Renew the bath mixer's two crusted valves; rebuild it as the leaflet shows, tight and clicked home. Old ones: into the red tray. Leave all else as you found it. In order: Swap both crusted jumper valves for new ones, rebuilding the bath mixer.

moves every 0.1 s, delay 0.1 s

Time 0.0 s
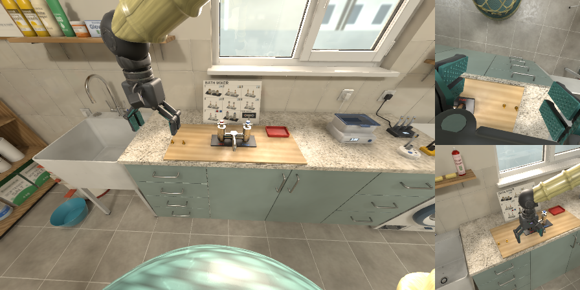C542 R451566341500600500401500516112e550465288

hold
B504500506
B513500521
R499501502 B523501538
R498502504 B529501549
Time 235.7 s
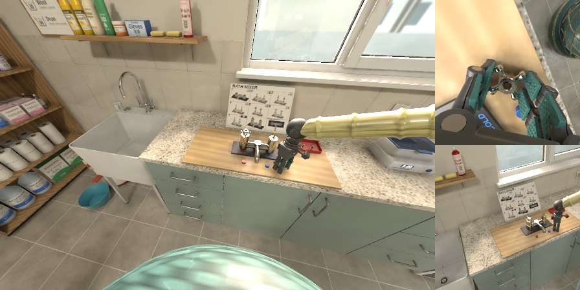C542 R580643368500600500416500446047e653530291

R499499500500500500490
R500499500500500500490
R500499500500500500490
hold
R499500500
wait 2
R499496499e503501497
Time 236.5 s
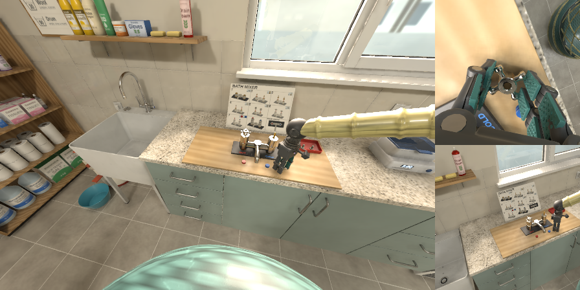C542 R580643368500600500416500446046e653530291

R499490500e502499496
R499479502500498500500e501493494
R499467505500496500500e500489492
R497458508500494500500e498486492
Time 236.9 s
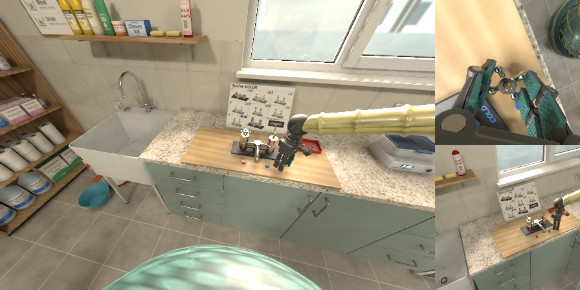C542 R580637369500600500417500445046e654529289

R497454511500493500500e496485494
R496452516500493500500e493484498
R495453520500493500500e490485503
R492458527500493499500e485487510
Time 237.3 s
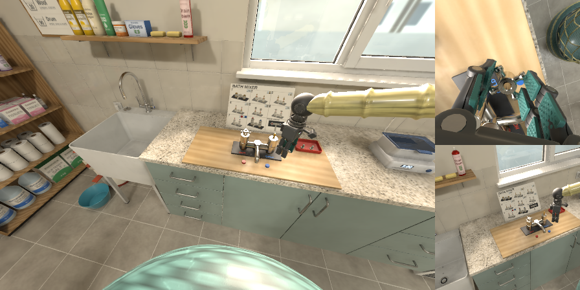C542 R578617375499600500423500436046e652523287

R491465534500493499500e481490518
R490478539500493500500
R490489540500493500500
R492498532500494500500
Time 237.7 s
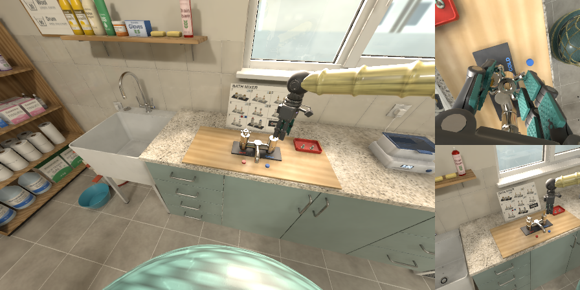C542 R575604390500600499430499428046e645519294

R494501523501495500500
R496501511e496505508
R499500503
hold
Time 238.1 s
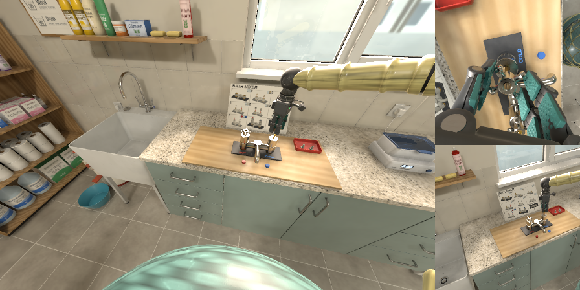C542 R573604398500600500435500424046e639520302

hold
R500507500
R501513500500501500500
R501512500500508500500
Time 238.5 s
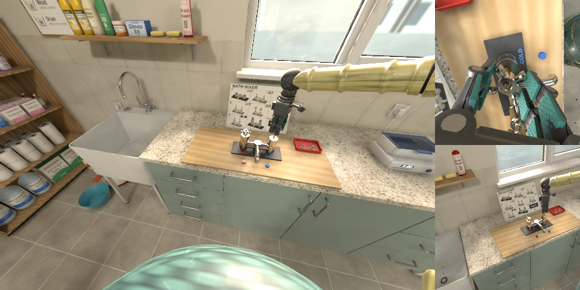C542 R573606398500600500434500425046e639520302

R500508500500515500500
R499505500500518500500e497497501
R499507500500518499500e498500502
R499511500500511500500e499502503
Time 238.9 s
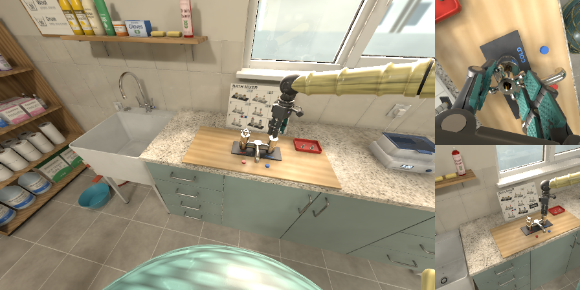C542 R573610399500600500419500441046e638520303

R500514500e500504503
R500512500e500504503
R500507500e500503502
R500502500e500501501
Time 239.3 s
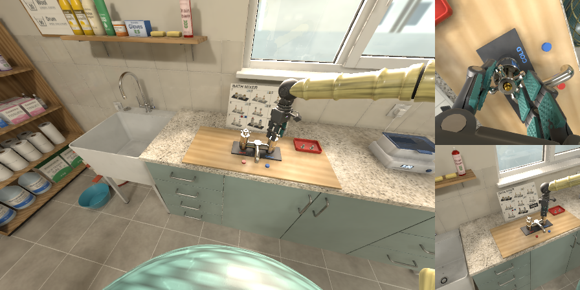C542 R573615398500600500416499446046e638522304

Re500501500
hold
hold
R500502500500500499516
hold
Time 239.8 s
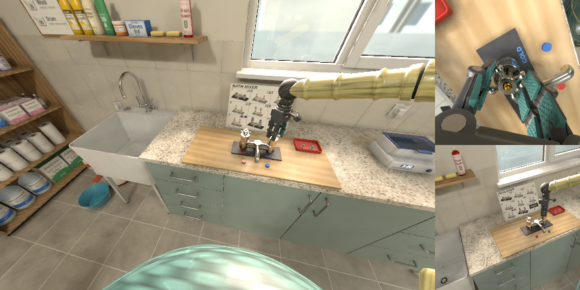C542 R573615399500600500416499446046e638522304

hold
hold
hold
hold
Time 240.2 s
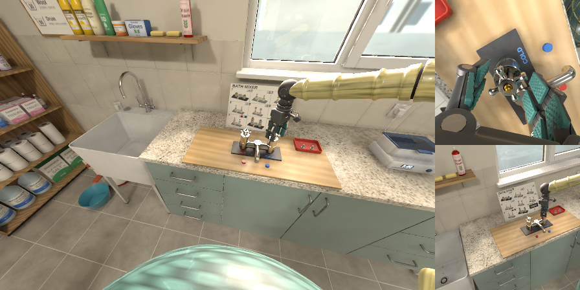C542 R573615398500600500416500446063e638521304

hold
R499494500
R499487500
R499479500
